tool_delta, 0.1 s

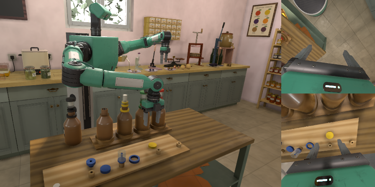R 76 425 872, -1 100 0, 85 1 53, 65. L 206 198 1582, 0 100 0, 41 0 91, 110. Base. Camera 578, 1 30 95, 100 -4 0

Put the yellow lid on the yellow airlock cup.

R488506553499499500500 L500500500 B500500500
